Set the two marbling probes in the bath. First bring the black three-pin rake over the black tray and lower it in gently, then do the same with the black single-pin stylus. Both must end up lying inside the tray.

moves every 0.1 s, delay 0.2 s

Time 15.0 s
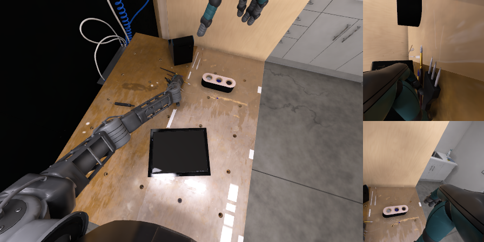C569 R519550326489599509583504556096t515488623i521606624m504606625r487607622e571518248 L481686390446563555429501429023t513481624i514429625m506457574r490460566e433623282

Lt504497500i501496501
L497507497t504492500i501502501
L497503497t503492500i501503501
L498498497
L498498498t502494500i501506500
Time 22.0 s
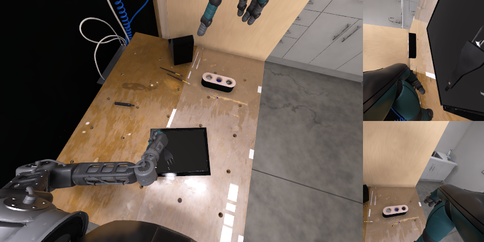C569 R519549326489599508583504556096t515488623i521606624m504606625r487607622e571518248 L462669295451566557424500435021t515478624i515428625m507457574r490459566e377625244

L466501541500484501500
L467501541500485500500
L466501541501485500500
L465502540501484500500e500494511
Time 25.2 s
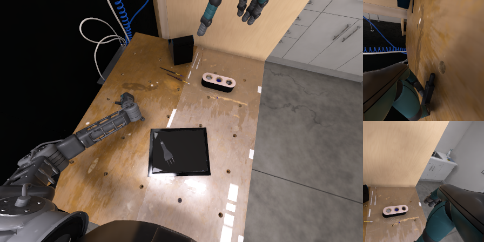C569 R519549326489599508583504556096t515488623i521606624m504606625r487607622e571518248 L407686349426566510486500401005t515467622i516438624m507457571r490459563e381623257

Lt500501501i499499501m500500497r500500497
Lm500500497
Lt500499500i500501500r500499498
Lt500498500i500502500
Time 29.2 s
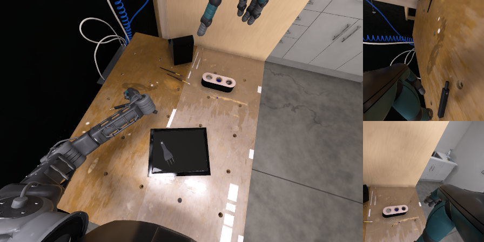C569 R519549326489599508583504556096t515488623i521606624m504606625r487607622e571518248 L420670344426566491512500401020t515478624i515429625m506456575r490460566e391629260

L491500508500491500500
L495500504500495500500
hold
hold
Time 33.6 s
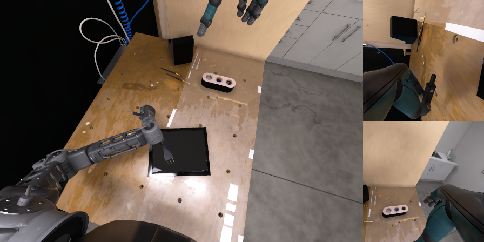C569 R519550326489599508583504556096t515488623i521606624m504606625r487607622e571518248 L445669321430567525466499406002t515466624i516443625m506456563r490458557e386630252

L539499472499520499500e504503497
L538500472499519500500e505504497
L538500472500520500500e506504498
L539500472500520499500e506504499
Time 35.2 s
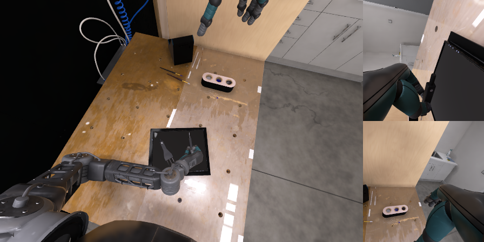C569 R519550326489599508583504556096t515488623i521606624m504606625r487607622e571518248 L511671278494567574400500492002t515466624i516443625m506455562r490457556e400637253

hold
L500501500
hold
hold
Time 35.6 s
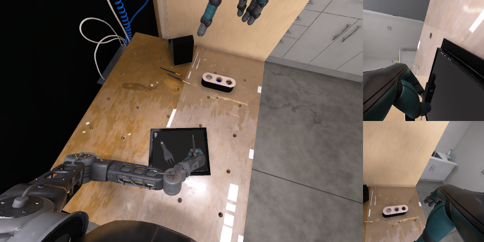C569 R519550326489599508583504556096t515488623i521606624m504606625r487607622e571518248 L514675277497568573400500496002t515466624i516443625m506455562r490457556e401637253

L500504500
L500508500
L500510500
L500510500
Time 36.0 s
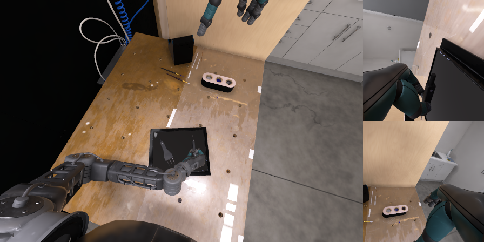C569 R519550326489599508583504556096t515488623i521606624m504606625r487607622e571518248 L514676277497568573400500496002t515466624i516443625m506455562r490457556e401637253

L500511500
L500511500
L500511500
L500509500
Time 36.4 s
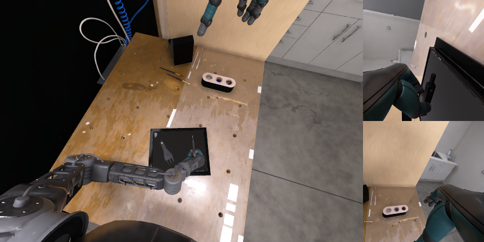C569 R519550326489599508583504556096t515488623i521606624m504606625r487607622e571518248 L514681277497568573400500496002t515466624i516443625m506455562r490457556e401638252

L500506500t501489497i502512496
hold
hold
hold
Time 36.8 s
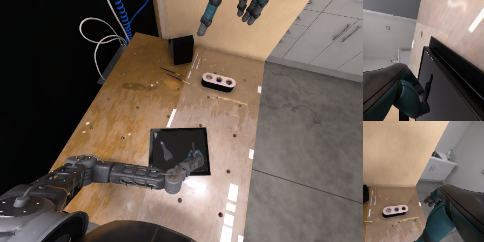C569 R519550326489599508583504556096t515488623i521606624m504606625r487607622e571518248 L514684277497568573400500496002t515466624i516443625m506455562r490457556e402638251

L500498500t501491497i502509497m500500501r500500501
L500497500t500501499i500497499m500502504r500501504
Lt500513500i499484500m500501506r500503507
L499497500t500517500i499480500m500501506r500501506
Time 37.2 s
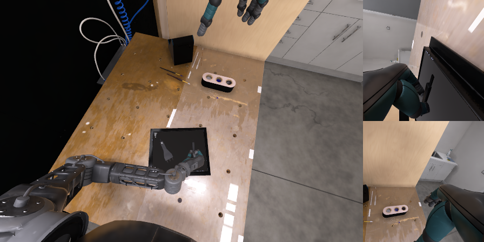C569 R519550326489599508583504556096t515488623i521606624m504606625r487607622e571518248 L514684277497568573400500496003t515466624i516443625m506455563r490457556e402638251

L499488500t500516500i499482500m500500504r500501506e499497506
L499477502t500508500i500492500m500500506r500500504
L497464507r500501503
L493457512
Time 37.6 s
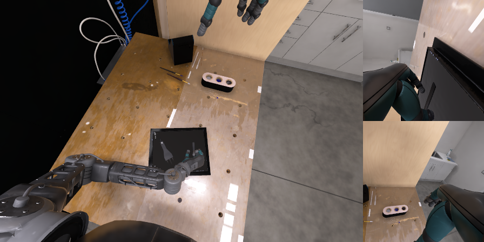C569 R519550326489599508583504556096t515488623i521606624m504606625r487607622e571518248 L513680277497568573400500496028t515483624i515423625m506456570r490459564e401638252

L489457518
L487462522
L488472520
L491481514501500500500
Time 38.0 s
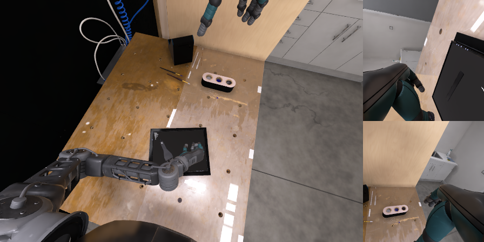C569 R519550326489599508583504556096t515488623i521606624m504606625r487607622e571518248 L510663282497568573400500496030t515484624i515422625m506456574r490460566e398634257

L495491507
hold
hold
L501500500
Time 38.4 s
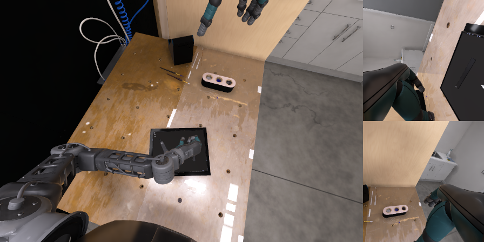C569 R519550326489599508583504556096t515488623i521606624m504606625r487607622e571518248 L507657287497567574400500496030t515484624i515422625m506456574r490460566e394630261

hold
hold
hold
hold
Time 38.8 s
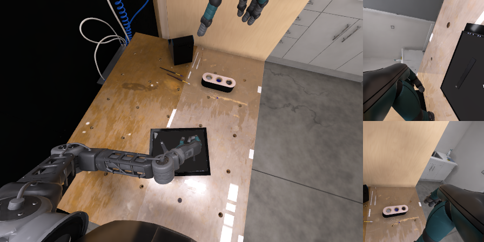C569 R519550326489599508583504556096t515488623i521606624m504606625r487607622e571518248 L507656287497567574400500496030t515484624i515422625m506456574r490460566e395630261

hold
hold
hold
hold
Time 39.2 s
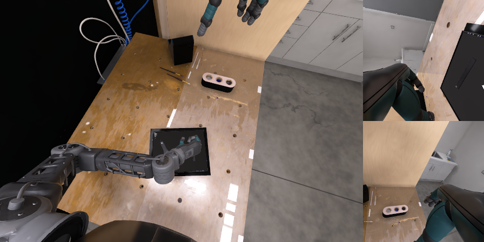C569 R519550326489599508583504556096t515488623i521606624m504606625r487607622e571518248 L507657287497567574400500496030t515484624i515422625m506456574r490460566e395630261

hold
hold
hold
hold
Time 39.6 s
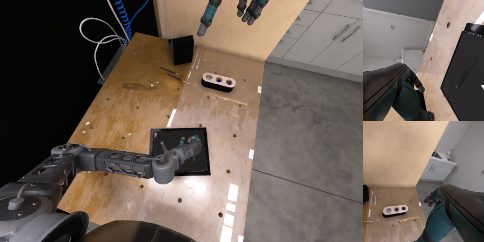C569 R519550326489599508583504556096t515488623i521606624m504606625r487607622e571518248 L507657287497567574400500496030t515484624i515422625m506456574r490460566e395630261

hold
hold
hold
hold
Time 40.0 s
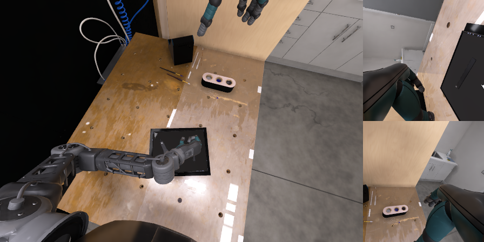C569 R519550326489599508583504556096t515488623i521606624m504606625r487607622e571518248 L507657287497567574400500496030t515484624i515422625m506456574r490460566e395630261

done
